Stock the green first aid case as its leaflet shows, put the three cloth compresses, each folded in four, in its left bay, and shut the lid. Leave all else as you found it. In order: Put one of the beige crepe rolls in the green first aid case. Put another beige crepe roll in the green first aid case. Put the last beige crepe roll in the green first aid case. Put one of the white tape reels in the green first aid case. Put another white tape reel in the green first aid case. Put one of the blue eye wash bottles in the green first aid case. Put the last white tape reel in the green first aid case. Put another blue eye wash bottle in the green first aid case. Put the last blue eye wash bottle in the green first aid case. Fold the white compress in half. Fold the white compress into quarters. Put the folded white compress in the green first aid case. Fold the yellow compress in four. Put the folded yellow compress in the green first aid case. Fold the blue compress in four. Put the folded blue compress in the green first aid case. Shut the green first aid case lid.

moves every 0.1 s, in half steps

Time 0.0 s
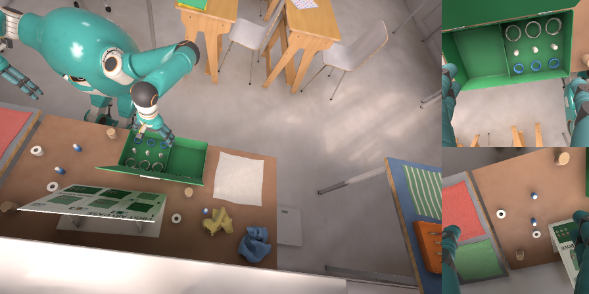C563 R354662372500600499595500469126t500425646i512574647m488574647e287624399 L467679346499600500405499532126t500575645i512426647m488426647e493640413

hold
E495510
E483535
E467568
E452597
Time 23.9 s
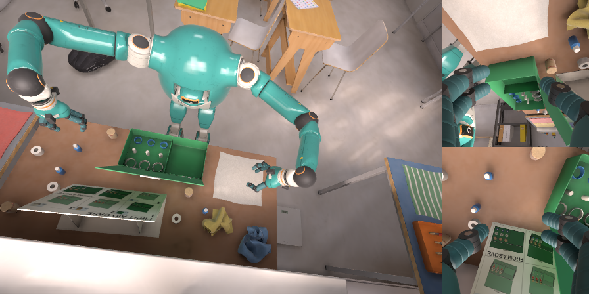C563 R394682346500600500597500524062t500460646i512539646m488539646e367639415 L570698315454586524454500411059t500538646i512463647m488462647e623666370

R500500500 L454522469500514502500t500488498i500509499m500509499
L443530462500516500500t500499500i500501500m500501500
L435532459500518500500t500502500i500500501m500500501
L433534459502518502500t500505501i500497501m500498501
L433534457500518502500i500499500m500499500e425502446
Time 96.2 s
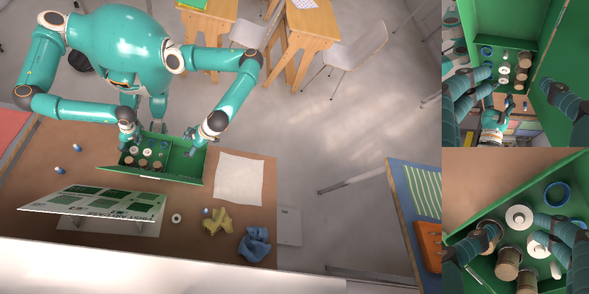C563 R436730356494599491558511581041t500471645i512529646m488529647e365667363 L498694344458591501497500400056t500537646i512464647m488464647e554635411

R450442488t500504500i500496500m500495500
R425456483500502500500t500503500i500498500m500497500
R411468477500504500500t500506499i500496500m500494499
R404482472502508498500t500501500i500499500m500498500
R404490470504514498500t500505499i500496499m500496499e408488523
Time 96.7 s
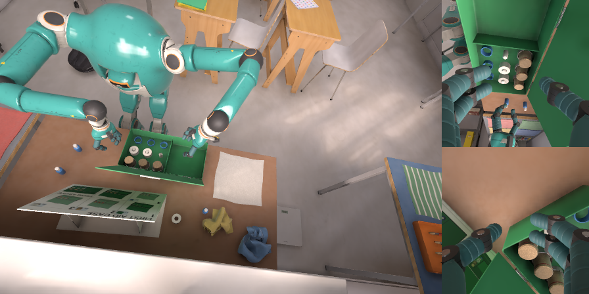C563 R413721350495600492562510578032t500475645i512525646m488524647e345661365 L498694344458591501497500400056t500537646i512464647m488464647e553635411

R403500468504520498500t500499500i500499500m500500501e417492526
R403504464504524498500m500501500e421498530
R403506464505524495500t500498501m500501500e427502533
R403504464503524496500
R403506464503524496500
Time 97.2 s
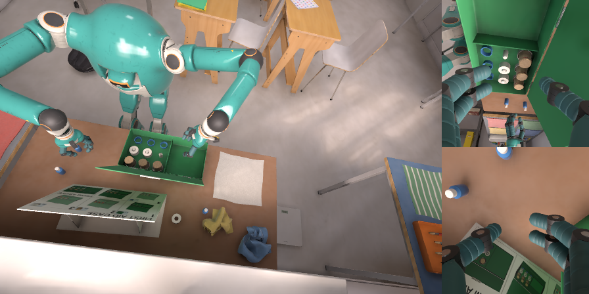C563 R387721340497600497578504563032t500475646i512524646m488524647e323660373 L498694344458591501497500400056t500537646i512464647m488464647e554635411

R405508463503524496500
R409512463504524498500
R413520462504520498500
R425534465502512498500
R442546469500506500500
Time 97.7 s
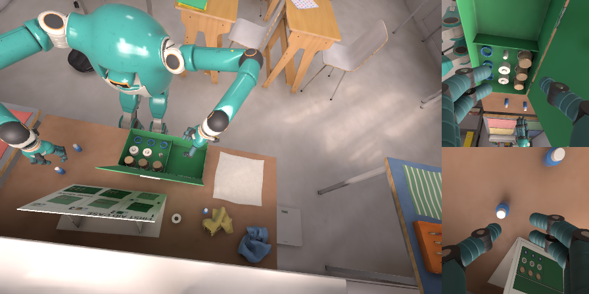C563 R364728329501600500587499548032t500475646i512524646m488524646e311662382 L498694344458591501497500400056t500537646i512464647m488464647e554635411

R463540476
R480526484
R491512493
hold
hold
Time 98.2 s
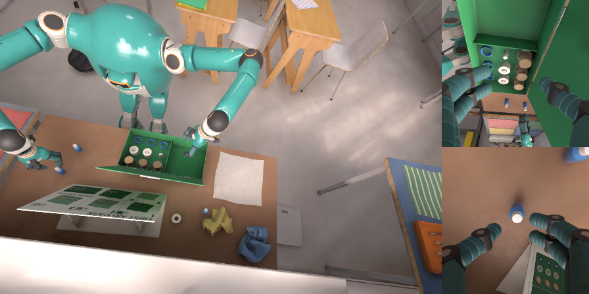C563 R360732326500600500588500548032t500475646i512524646m488524646e311665382 L498694344458591501497500400056t500537646i512464647m488464647e554635411

R502504500t500503500i500497500m500498500e500494500
R502512500t500504499i500498500
R502522500t500502500i500498500
R500532500t500504499i500498500m500497500
R500536498t500499500i500499500m500499500
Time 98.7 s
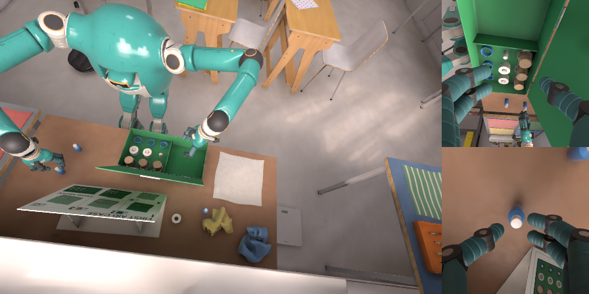C563 R361738326500600500588500548025t500479645i512522646m488521646e311667382 L498694344458591501497500400056t500537646i512464647m488464647e554635411

R500534498t500499500
R500526500m500501500
R500516500
R500508500
hold
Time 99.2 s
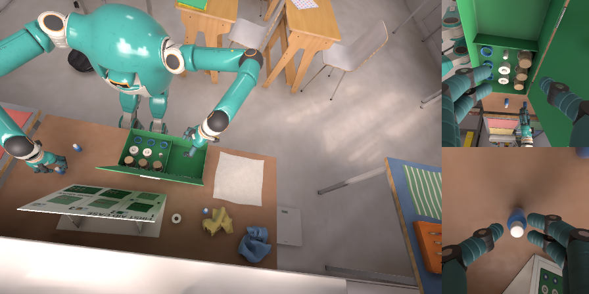C563 R361743326500600500588500548027t500477645i512521646m488522646e312670381 L498694344458591501497500400056t500537646i512464647m488464647e554635411

R500500500
hold
Rt500504500i500497500m500496500
Ri500496500m500495500
Rt500504500
Rt500504500i500496500m500495500
Rt500504500i500496500m500495500
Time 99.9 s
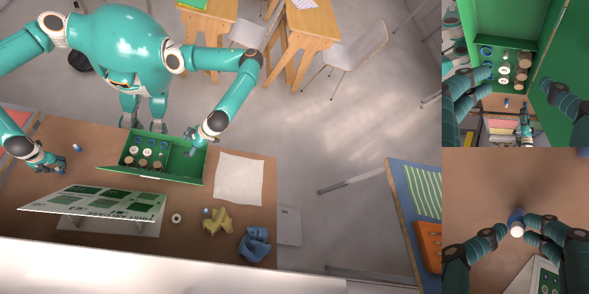C563 R361743326500600500588500548017t500483645i512517646m488516647e312670381 L498694344458591501497500400056t500537646i512464647m488464647e554635411

Rt500504500i500496500m500495500
Rt500504500i500496500m500495500
Rt500504500i500496500m500495500
Rt500504500i500496500m500495500
Rt500499500i500496500m500500499
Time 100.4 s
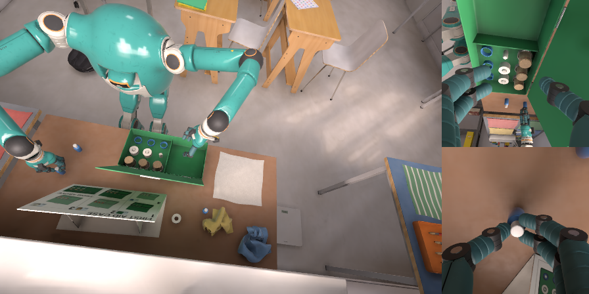C563 R361743326500600500588500548008t500487646i512512647m488511647e312670381 L498694344458591501497500400056t500537646i512464647m488464647e554635411

Ri500495500m500500499
Rt500504498i500499499m500496498
Rt500509497i500498498m500494498
Rm500494498
Ri500496499
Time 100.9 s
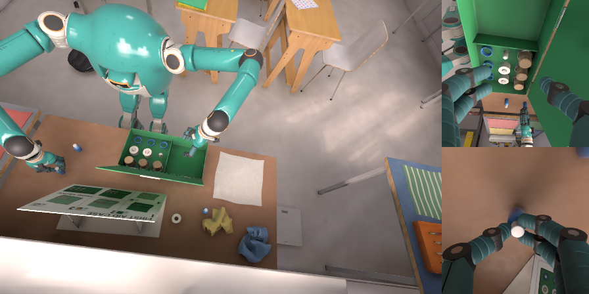C563 R361743326500600500588500548006t500488645i512511646m488510646e312670381 L498694344458591501497500400056t500537646i512464647m488464647e554635411

Ri500496499m500494498
Rm500493498
hold
hold
R500490500
R500476500
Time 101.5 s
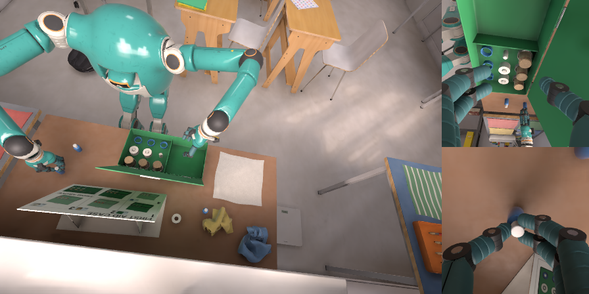C563 R361742326500600500588500548006t500488645i512511646m488510647e312670381 L498694344458591501497500400056t500537646i512464647m488464647e554635411

R498454500
R495438505
R484434516502498500500
R471440530502496500500e469460528
R457452544500492500500
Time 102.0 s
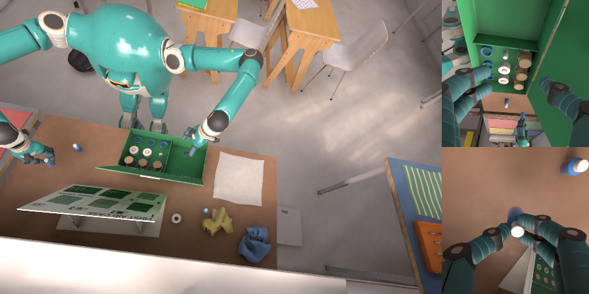C563 R356726331500600500587500550006t500488645i512511646m488510647e307662385 L498694344458591501497500400056t500537646i512464647m488464647e554635411

R446462553500490500500
R441466558502490500500
R441466560502492500500i500496498m500493497
R441468560500492500500
R441468558500490500500
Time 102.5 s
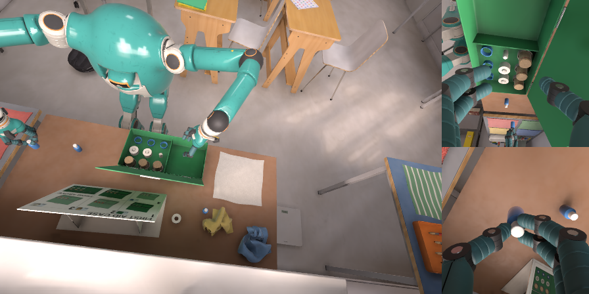C563 R339717346500600499582501558005t500488645i512510646m488510646e293653403 L498694344458591501497500400056t500537646i512464647m488464647e554635411

R444470555502490500500
R452474550502492500500
R464480535
R478488521500496500500
R491494509
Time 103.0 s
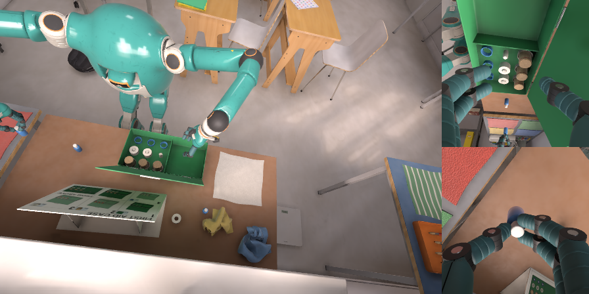C563 R329711356500600499578501563005t500488645i512510646m488510646e287647418 L498694344458591501497500400056t500537646i512464647m488464647e554635411

R498498502502500500500
hold
hold
B500501500
B500503500
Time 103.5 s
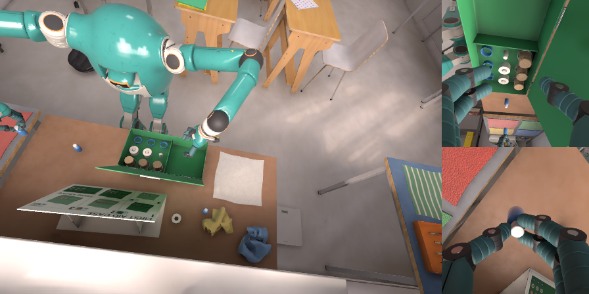C563 R329711356500600500578500562005t500488645i512510646m488510646e287647418 L498694344458591501497500400056t500537646i512464647m488464647e554635411

R500500500 B500507500
B500512500
B501516500
B501519500
B501522500
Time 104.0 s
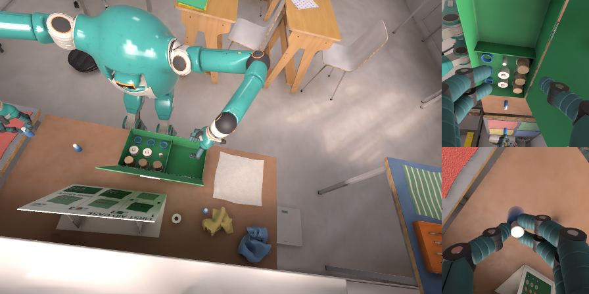C563 R337711355500600500578500562005t500488645i512510646m488510646e294647417 L506694343458591501497500400056t500537646i512464647m488464647e561635410

B500525500
B500528500
B501531500
B501533500
B501534500
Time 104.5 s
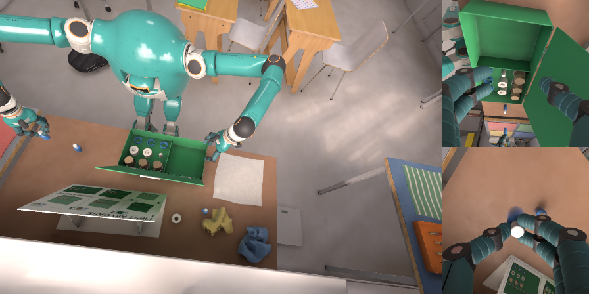C563 R354711353500600500578500562005t500488645i512510646m488510646e310647415 L523694340458591501497500400056t500537646i512464647m488464647e576635408

B501536500
Ri500497499m500492497 B501537500
B501538500
B501538500
B501538500
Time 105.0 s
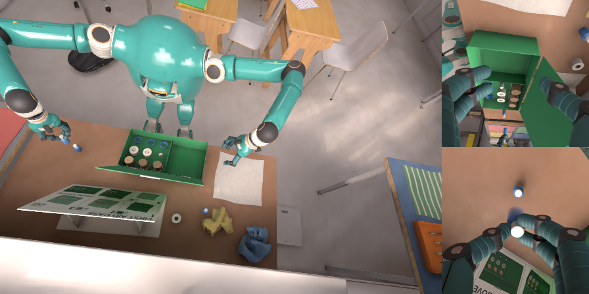C563 R374711350500600500578500562005t500488645i512511646m488510646e330647412 L543694338458591501497500400056t500537646i512464647m488464647e596635405

B501537500
B501536500
B501535500
Rt500507497i500496499m500491496 B501533500
B501531500
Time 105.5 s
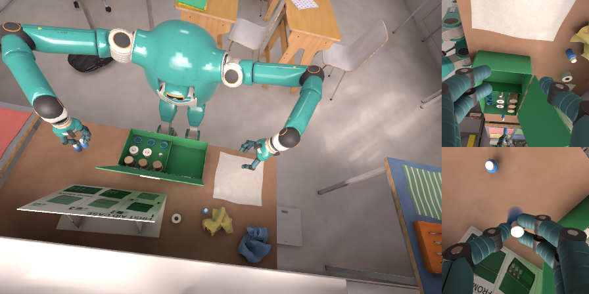C563 R393711347500600500578500562005t500488645i512511646m488510646e350647410 L562694335458591501497500400056t500537646i512464647m488464647e616635402

Rt500508497 B501529500
B501526500
B500523500
B500520500
Ri500495498m500490496 B500516500
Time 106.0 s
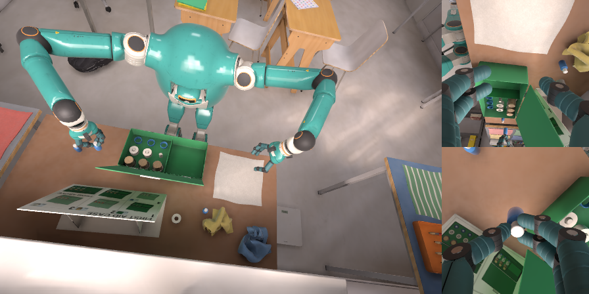C563 R406711346500600500578500562005t500488645i512511646m488510646e363647408 L575694333458591501497500400056t500537646i512464647m488464647e630635400

B501512500
B501508500
B500505500
hold
hold
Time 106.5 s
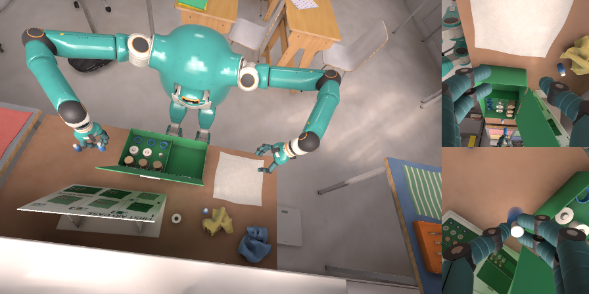C563 R409711345500600500578500562005t500488645i512510646m488509646e367647407 L578694333458591501497500400056t500537646i512464647m488464647e634635400

hold
hold
hold
hold
L495504493i500501500
L487508479500498502500
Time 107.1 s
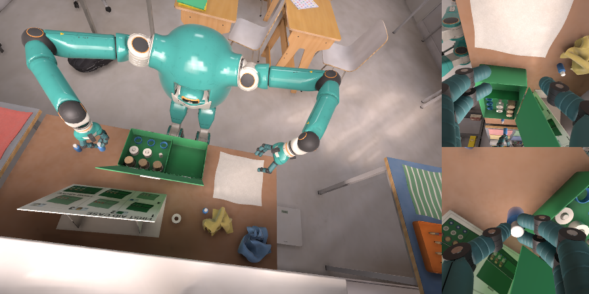C563 R409711345500600500578500562005t500488645i512510646m488509646e367647407 L578695332458591501497500400056t500537646i512464647m488464647e634637399

L477514462500498504500
L467522448500498504500
L458526437499496504500
L454528433499496506500
L454530433501496506500
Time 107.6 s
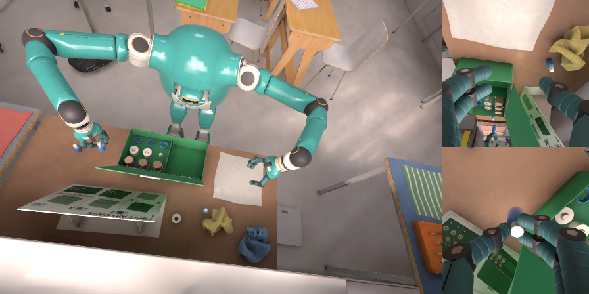C563 R409711345500600500578500562005t500488645i512510646m488509646e367647407 L569700318454589500500500400055t500537646i512465647m488464647e632661382

L454530433500496504500
L454530433499496504500
L452530435499496504500
L447532442499496504500
L443534447498496502500
